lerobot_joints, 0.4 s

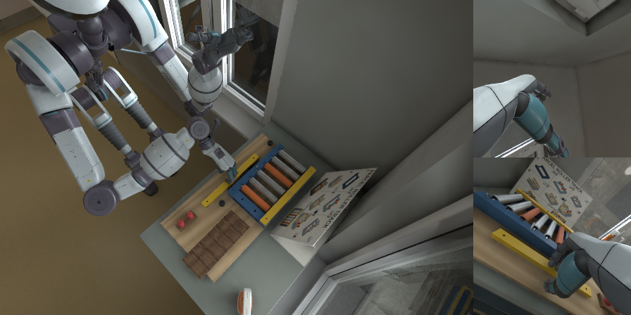R joints 74 22 -66 114 9 -101 70, 678 39 844, 11 -8 -99, 99 -10 12, 31, tips 21 32 153, 30 84 155, 6 84 155. L joints 54 5 -5 139 11 -24 114, 584 126 1449, 18 -66 73, -78 -55 -30, 119, tips 21 14 152, 30 -130 154, 6 -130 154. Torso joints 435. Base. Camera 1028 -362 1937, -29 39 -87, 78 62 2
{"right_j1.pos": 73.9, "right_j2.pos": 22.1, "right_j3.pos": -65.7, "right_j4.pos": 113.8, "right_j5.pos": 9.1, "right_j6.pos": -101.3, "right_j7.pos": 69.5, "right_grip.pos": 26, "right_thumb_x.pos": 21.1, "right_thumb_y.pos": 32.3, "right_thumb_z.pos": 153.3, "right_index_x.pos": 29.6, "right_index_y.pos": 84.0, "right_index_z.pos": 154.6, "right_middle_x.pos": 6.0, "right_middle_y.pos": 83.8, "right_middle_z.pos": 155.0, "left_j1.pos": 54.2, "left_j2.pos": 5.3, "left_j3.pos": -5.0, "left_j4.pos": 138.5, "left_j5.pos": 10.8, "left_j6.pos": -23.8, "left_j7.pos": 114.3, "left_grip.pos": 100, "left_thumb_x.pos": 21.4, "left_thumb_y.pos": 13.5, "left_thumb_z.pos": 151.9, "left_index_x.pos": 29.9, "left_index_y.pos": -129.6, "left_index_z.pos": 153.6, "left_middle_x.pos": 5.8, "left_middle_y.pos": -130.1, "left_middle_z.pos": 154.5, "t1.pos": 434.6, "forward.pos": 0.0, "left.pos": 0.0, "turn_left.pos": 0.0}

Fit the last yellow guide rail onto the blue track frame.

{"right_j1.pos": 73.2, "right_j2.pos": 22.0, "right_j3.pos": -66.6, "right_j4.pos": 117.2, "right_j5.pos": 9.1, "right_j6.pos": -104.3, "right_j7.pos": 71.0, "right_grip.pos": 26, "right_thumb_x.pos": 21.2, "right_thumb_y.pos": 32.1, "right_thumb_z.pos": 153.3, "right_index_x.pos": 29.6, "right_index_y.pos": 83.1, "right_index_z.pos": 154.6, "right_middle_x.pos": 6.0, "right_middle_y.pos": 83.8, "right_middle_z.pos": 155.0, "left_j1.pos": 54.4, "left_j2.pos": 5.3, "left_j3.pos": -5.0, "left_j4.pos": 138.5, "left_j5.pos": 10.8, "left_j6.pos": -23.9, "left_j7.pos": 114.3, "left_grip.pos": 100, "left_thumb_x.pos": 21.3, "left_thumb_y.pos": 13.5, "left_thumb_z.pos": 151.9, "left_index_x.pos": 29.9, "left_index_y.pos": -129.5, "left_index_z.pos": 153.6, "left_middle_x.pos": 5.8, "left_middle_y.pos": -130.0, "left_middle_z.pos": 154.5, "t1.pos": 433.8, "forward.pos": -0.1, "left.pos": 0.2, "turn_left.pos": 0.0}
